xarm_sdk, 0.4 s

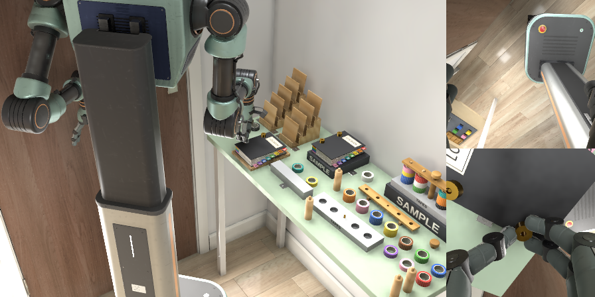R 388 -218 70, -1 0 -100, -98 19 1, 6, tips 0 -12 144, 12 12 146, -12 11 146. L 140 243 138, -1 1 -100, -2 -100 -1, 126, tips 0 75 145, 12 -74 147, -12 -74 147. Base. Camera -1226 -571 1206, 78 21 -58, 25 -97 -2
right.set_servo_cartesian([388.5, -217.9, 69.7, 179.6, -0.3, -101.0])
right.set_gripper_position(43)
right.move_thumb(0.0, -12.0, 144.4)
right.move_index(11.5, 12.5, 146.0)
right.move_middle(-11.5, 10.6, 145.5)
left.set_servo_cartesian([139.6, 242.6, 138.4, -179.5, 0.4, -1.2])
left.set_gripper_position(850)
left.move_thumb(0.0, 75.1, 145.4)
left.move_index(11.5, -74.1, 146.5)
left.move_middle(-11.5, -74.1, 146.5)
base.move(0.0, 0.0, 0.0)

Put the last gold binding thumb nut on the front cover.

right.set_servo_cartesian([388.5, -217.9, 61.6, 179.7, -0.2, -101.0])
right.set_gripper_position(0)
right.move_thumb(0.0, -1.3, 139.6)
right.move_index(11.5, 2.8, 142.3)
right.move_middle(-11.5, 4.2, 143.1)
left.set_servo_cartesian([139.5, 242.6, 138.4, -179.5, 0.4, -1.2])
base.move(0.0, -0.1, 0.0)
